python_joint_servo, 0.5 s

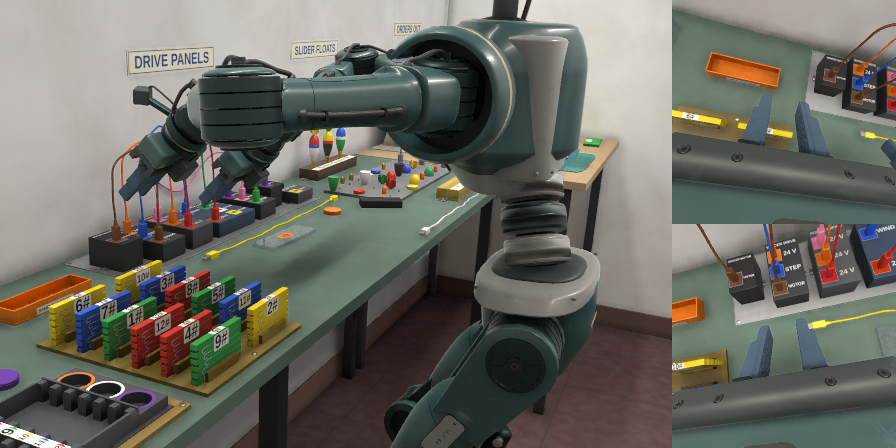R joints 89 -1 -102 92 44 -84 101, 504 90 945, 70 0 -72, 0 -100 1, 28. L joints 92 69 -99 123 47 -61 67, 517 282 991, 70 0 -71, 0 -100 0, 28. Torso joints 396. Base. Camera -257 1207 1282, 40 -87 -28, -90 -43 4
right.servo_j([1.545, -0.020, -1.788, 1.614, 0.761, -1.468, 1.766])
right.gripper.move(0.028)
left.servo_j([1.610, 1.203, -1.725, 2.145, 0.813, -1.066, 1.172])
left.gripper.move(0.028)
torso.move(0.396)
base.move(0.000, 0.000, 0.000)

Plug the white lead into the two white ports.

right.servo_j([1.545, -0.018, -1.788, 1.615, 0.760, -1.467, 1.766])
left.servo_j([1.610, 1.201, -1.725, 2.144, 0.812, -1.068, 1.173])
base.move(0.002, -0.031, 0.000)
